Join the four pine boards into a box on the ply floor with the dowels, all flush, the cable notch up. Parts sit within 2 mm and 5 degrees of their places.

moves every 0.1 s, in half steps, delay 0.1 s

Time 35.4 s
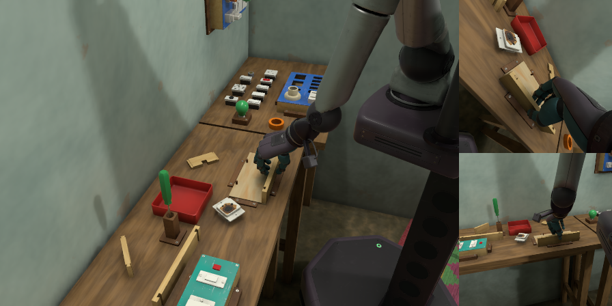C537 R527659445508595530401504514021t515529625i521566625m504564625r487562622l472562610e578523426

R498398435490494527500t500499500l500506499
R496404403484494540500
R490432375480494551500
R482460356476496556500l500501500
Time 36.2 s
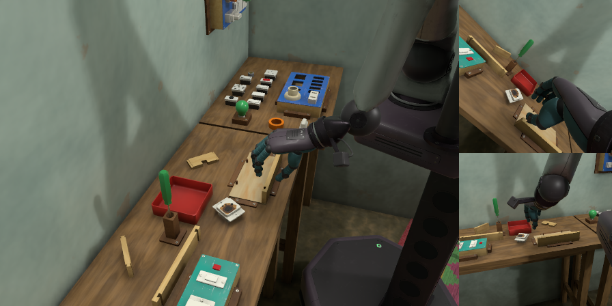C537 R519638409467594508407466515032t515523625i521570625m504570625r487571622l472573609e591519421

R404502374461502518500
R389502387460502513500
R375500402460498502500
R365500416459494487500
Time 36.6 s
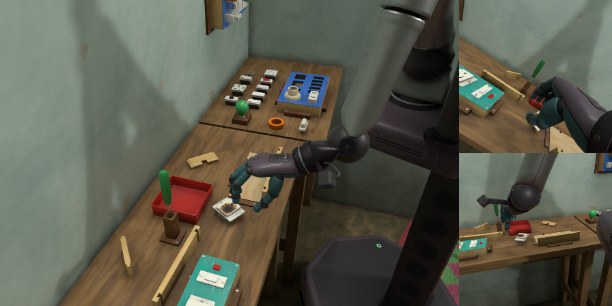C537 R503639388459591489410463524032t515523625i521570625m504570625r487570622l472573609e583527415

R364502434460490477500e413540529
R370508447463488472500e411544533
R392520461468488476500e414550531
R416530471476488480500e417554529
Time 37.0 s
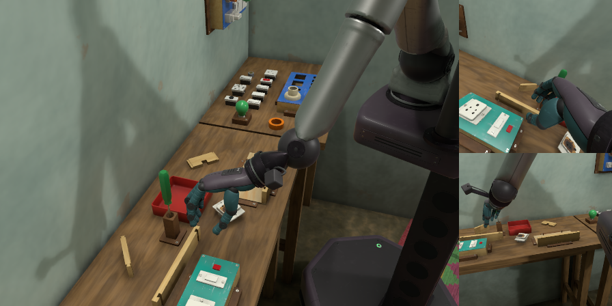C537 R482640376471590468406479526032t515523625i521570625m504570625r487571622l472573609e571533418

R443534481482490485500
R462532488489494491500
R481528494494496495500
R492522496
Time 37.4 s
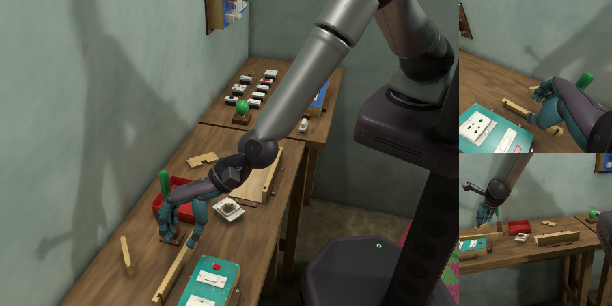C537 R472645373480588458403489523032t515523625i521570625m504570625r487571622l472573609e564539419

R500516497
R500510497
R502506499
hold
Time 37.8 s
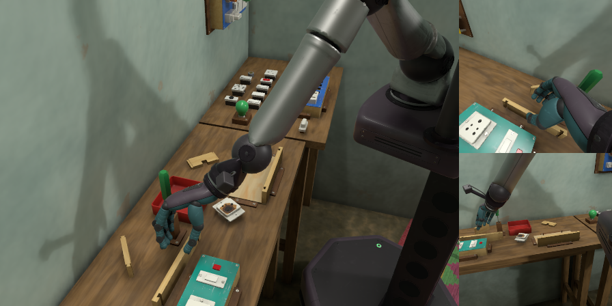C537 R472648372481588457403490522032t515523625i521570625m504570625r487571622l472573609e562541420

hold
hold
R498514494t500504499i500499500m500499500r500497500l500497500
R492528489500502500500t500511498i500495499m500498499
R490546485t500504499i500498500m500499500
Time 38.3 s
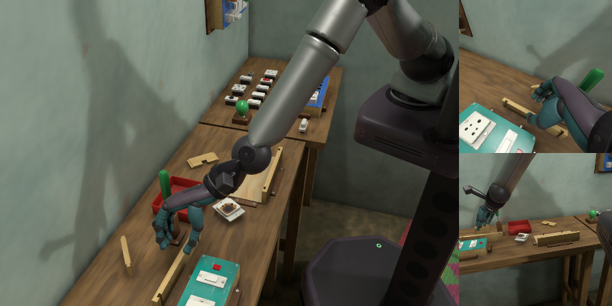C537 R471649372481588457403490522029t515526624i521570625m504570625r487569622l472571609e561542419

R491554487t501510498i500495499m500497499
R496556491t500499500i500500501m499500500
R498552494t500507498i500496499m500498499
R501540494t499493502i500501501m500499501
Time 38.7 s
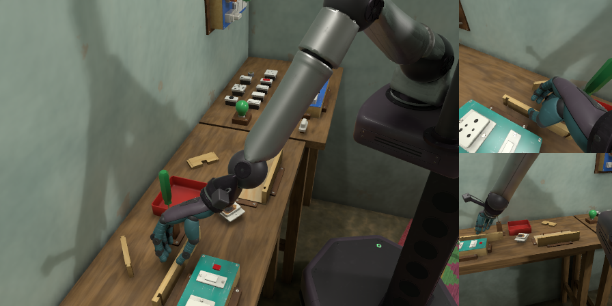C537 R469657370481588457403490523019t516533623i521566625m504568624r487568622l472570609e557549418

R501528494i500501500
R502518496
hold
hold
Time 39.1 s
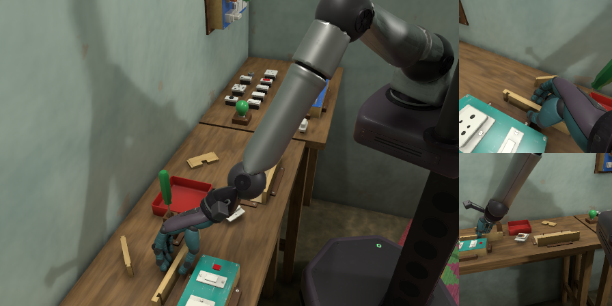C537 R469662370481588457403490523024t515527625i521566625m504567625r487568622l472570609e555552418

hold
hold
Rt500506500i500496500m500495500r500494500l500495500
hold
Rt500506500i500496500m500495500r500494500l500495500
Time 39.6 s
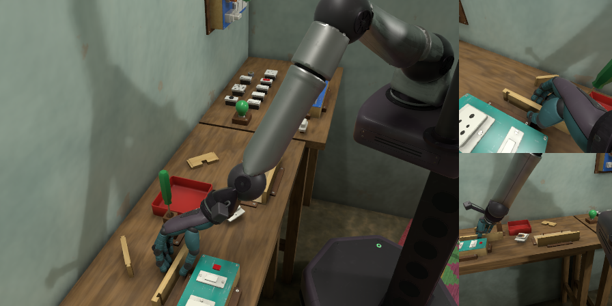C537 R469662370481588457403490523020t515529625i521565625m504564626r487564622l472567609e555552418

Rt500506500i500496500m500495500r500494500l500495500
Rt500505500i500496500m500495500r500494500l500495500
Rt500506500i500495500m500494500r500494500l500495500
Rt500500499i500501500m500494500r500494500l500495500
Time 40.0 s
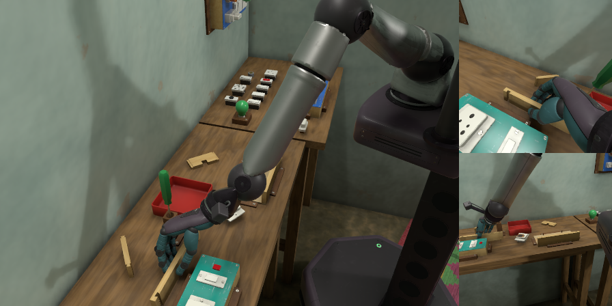C537 R469662370481588457403490523010t515535625i521561626m504558626r487557622l472561609e555552418

Rt501507498i500498499m500499499r500497500l500495500
Rt501516495i500494498m500498498
Rt502524491i499489496m500496497
R504498499t502523491i499488496m500494497r501499499
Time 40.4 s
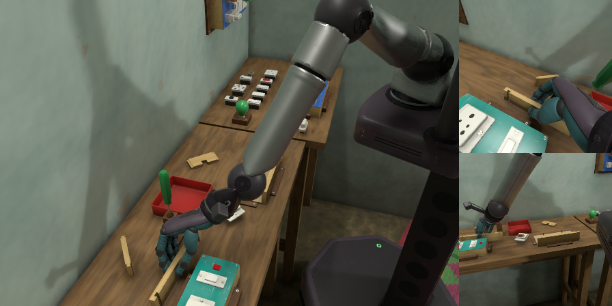C537 R469662370481588457403490523008t516536625i521561625m504557626r487554622l472555609e555552418

R507480503498500501500i499487496m501493497r501496498
R512458506497500502500
R522428514494500502500t501521492
R536408524490500502500i500487495
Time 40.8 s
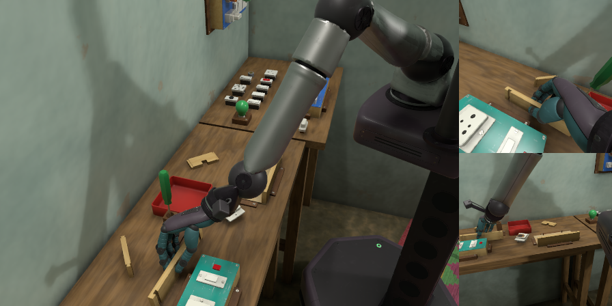C537 R470659370481588456403490523006t516537625i521561626m504557626r487553622l472555609e556548421

R560400544483498504500
R584408564477498506500
R605432580471496508500
R618456591469494507500
